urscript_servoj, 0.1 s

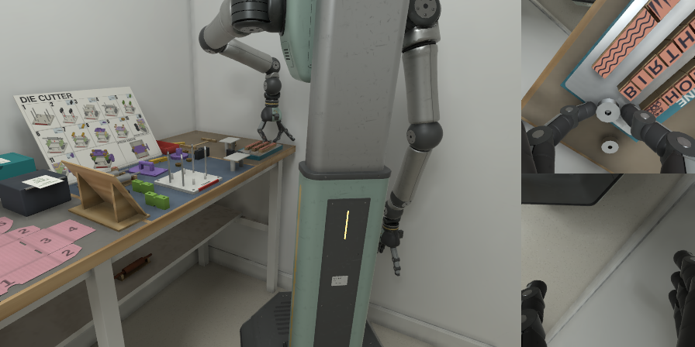R joints -17 10 -2 46 -6 -28 2, 151 -333 433, 1 -5 -100, 99 11 0, 126, tips 0 -75 145, 23 74 147, 0 74 147, -23 74 147. L joints 80 24 -105 93 -72 -10 70, 493 109 860, -1 1 -100, -4 100 1, 24, tips 0 22 144, 23 -98 133, 0 -20 146, -23 -99 132. Torso joints 815. Base. Camera -908 322 1207, 93 -11 -34, -11 -99 2
servoj([-0.2930, 0.1702, -0.0406, 0.8011, -0.1123, -0.4916, 0.0365]) # right
rq_move(0) # right
set_thumb([0.000, -0.075, 0.145]) # right
set_index([0.023, 0.074, 0.147]) # right
set_middle([0.000, 0.074, 0.147]) # right
set_ring([-0.023, 0.074, 0.147]) # right
servoj([1.3955, 0.4261, -1.8327, 1.6205, -1.2542, -0.1727, 1.2292]) # left
rq_move(206) # left
set_thumb([0.000, 0.022, 0.144]) # left
set_index([0.023, -0.098, 0.133]) # left
set_middle([0.000, -0.020, 0.146]) # left
set_ring([-0.023, -0.099, 0.132]) # left
set_torso([0.815])
set_base([0.000, 0.000, 0.0000])

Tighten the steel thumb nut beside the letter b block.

servoj([-0.2935, 0.1705, -0.0404, 0.8021, -0.1123, -0.4924, 0.0366]) # right
servoj([1.3894, 0.4263, -1.8234, 1.6156, -1.2607, -0.1750, 1.2875]) # left
rq_move(244) # left
set_thumb([0.000, 0.013, 0.141]) # left
set_index([0.023, -0.095, 0.135]) # left
set_middle([0.000, -0.004, 0.141]) # left
set_ring([-0.023, -0.096, 0.135]) # left
set_base([0.000, 0.000, -0.0001])
